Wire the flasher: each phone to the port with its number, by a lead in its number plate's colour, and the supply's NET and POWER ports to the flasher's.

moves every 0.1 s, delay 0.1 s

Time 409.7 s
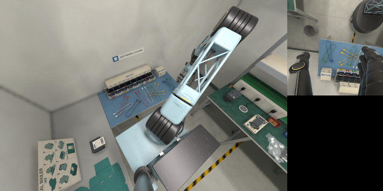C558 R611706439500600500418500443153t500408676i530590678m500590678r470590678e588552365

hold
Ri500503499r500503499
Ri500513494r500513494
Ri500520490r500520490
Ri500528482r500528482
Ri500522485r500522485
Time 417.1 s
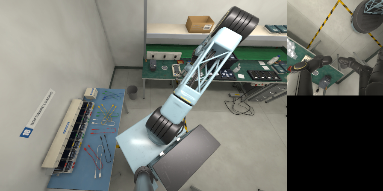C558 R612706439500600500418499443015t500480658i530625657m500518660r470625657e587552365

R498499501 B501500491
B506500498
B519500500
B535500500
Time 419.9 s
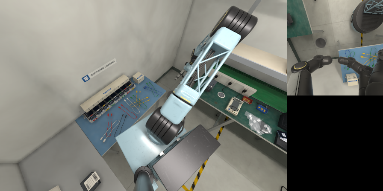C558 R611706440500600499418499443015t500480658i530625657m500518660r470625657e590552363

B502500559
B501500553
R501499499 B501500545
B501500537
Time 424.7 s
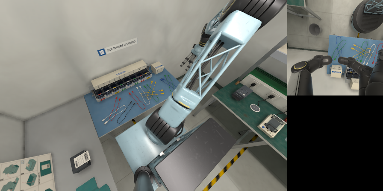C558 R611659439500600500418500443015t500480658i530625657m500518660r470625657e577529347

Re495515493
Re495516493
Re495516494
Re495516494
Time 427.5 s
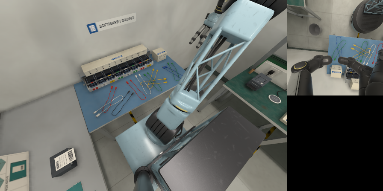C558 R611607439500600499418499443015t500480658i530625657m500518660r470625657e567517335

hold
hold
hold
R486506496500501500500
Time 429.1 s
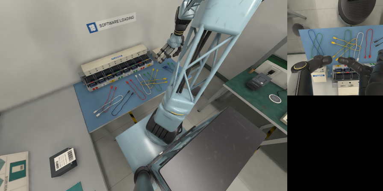C558 R550633424498600499409498458015t500480658i530625657m500518660r470625657e543506325

R442524486499506501500
R442525486500506502500e490501503
R443525485500506502500
R443524484500506502500
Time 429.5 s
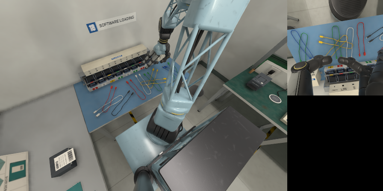C558 R526643418497600499406497467015t500480658i530625657m500518660r470625657e537505326

R442524486500506502500
R442525486500506502500
R443525485500506501500
R443524485500506501500
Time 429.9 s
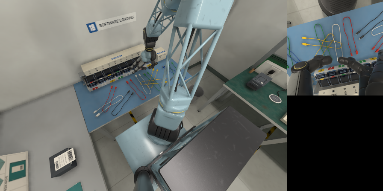C558 R502654412496600499403496476015t500480658i530625657m500518660r470625657e531506330

R442524485500506502500
R443524486500506502500
R443525486500506502500
R442525486500505502500
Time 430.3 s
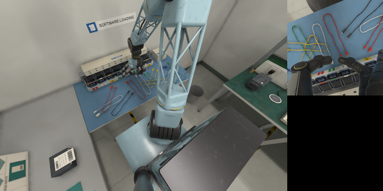C558 R478664406495600499401495485015t500480658i530625657m500518660r470625657e523509338

R442525485500505501500
R442524485500505501500
R442524485500505502500
R443524485500505502500
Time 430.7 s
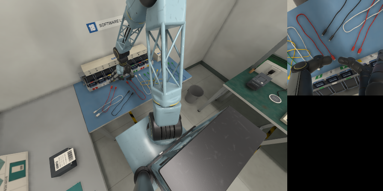C558 R454675400494600499400494493015t500480658i530625657m500518660r470625657e510514347

R443524486501504501500
R443524485501504501500
R444524486501503501500
R454520488500502501500
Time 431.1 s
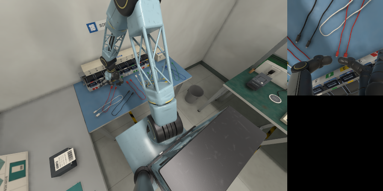C558 R430685394493600500400493500015t500480658i530625657m500518660r470625657e493521353

R464515491500502501500
R481507495
R493502498
hold
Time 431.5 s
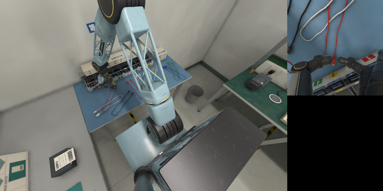C558 R418690391493600500400493502015t500480658i530625657m500518660r470625657e481527355

hold
R499509494500501501500
R498517488500503501500
R497522486500503500500
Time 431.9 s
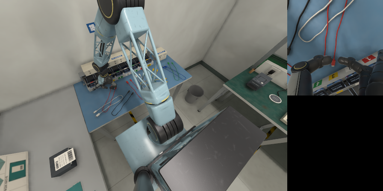C558 R417693389492600500400492503015t500480658i530625657m500518660r470625657e479528355

R496521489501503500500
R498519493
R499516496
R500513499
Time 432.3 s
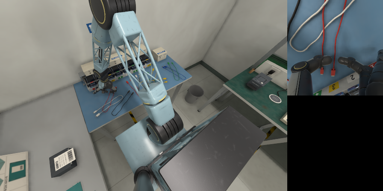C558 R416701385492600501401492507015t500480658i530625657m500518660r470625657e473531356

R500511500
R500506500
hold
hold
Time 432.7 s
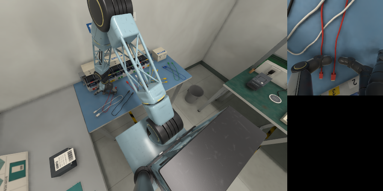C558 R416705385492600501401492506015t500480658i530625657m500518660r470625657e470534357

Rt500504500m500496500
Rt500505500m500495500
Rt500505500m500495500
Rt500504500m500495500
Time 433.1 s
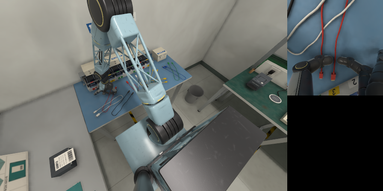C558 R416705385492600501401492506009t500483658i530625657m500515660r470625657e470534357

Rt500504500m500495500
Rt500504500m500495500
Rt500504500m500495500
Rt500504500
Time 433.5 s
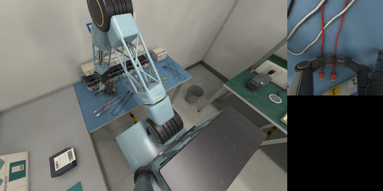C558 R416705385492600501401492506000t500487658i530625657m500509660r470625657e470534357

Rt500502498i500499501m500496498r500499501
Rt500502498i500494505r500494505
Rt500502498i500493506m500496497r500493506
Ri500493506m500496498r500493506
Ri500493506r500493506
hold
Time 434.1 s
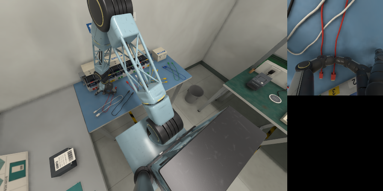C558 R416705385492600501401492506000t500488658i530619662m500508660r470619662e470534357

Ri500498502r500498502
Rt500501499i500501499m500497499r500501499
hold
R500494499500498500500
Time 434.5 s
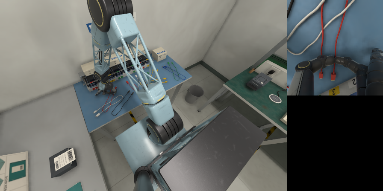C558 R416705385492600501401492506000t500488658i530614666m500508660r470614666e470534357

R499482497500494500500m500497498
R495476489500490500500
R489480480500487500500
R481488473500484500500
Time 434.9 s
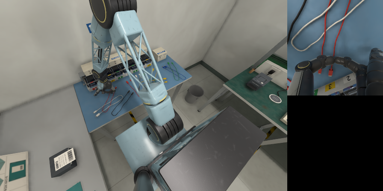C558 R414698382492600500400492496000t500488658i530613667m500507660r470613667e473530355

R475493472500481500500t500501499m500498499
R472497476500480500500
R469499479499480500500
R468502481499480500500
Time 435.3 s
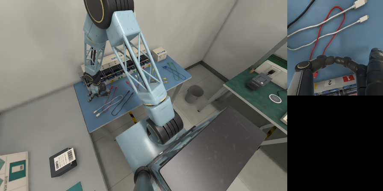C558 R404695371492600498405492469000t500488658i530613667m500508660r470613667e471529352

R467504483500480500500
R467507484500481500500
R467511485500482500500
R470515488500485500500t500501499
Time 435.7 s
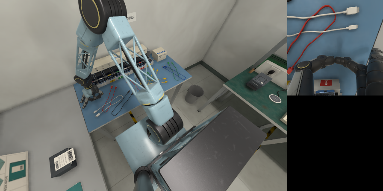C558 R390697364493600496418492444000t500488658i530613667m500508660r470613667e465535354

R474518490500488501500
R481515492500492501500t500500499i500505496m500500499r500505496
Rt500495500m500506500
Rt500490500m500512500
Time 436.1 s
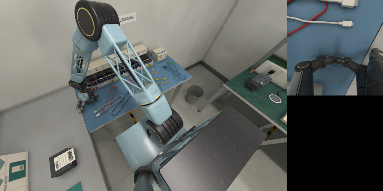C558 R381704360494600495428492432000t500487658i530614666m500508660r470614666e457543357

R501500500t500489500i500511491m500513500r500511491
R500500500500500500500t500492500
R500500500
Rt500499500
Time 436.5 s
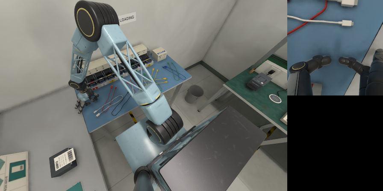C558 R381704360494600495428492432021t500477657i530622660m500521660r470622660e456543357

hold
R500495500m500499500
R500486500
R500478500
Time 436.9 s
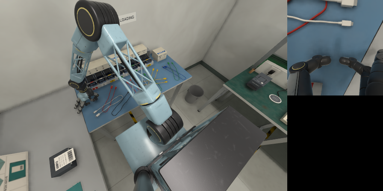C558 R381702360494600495428492432022t500476657i530624658m500521660r470624658e457543357

R501475500
R500481500
R500491500t500501500
hold
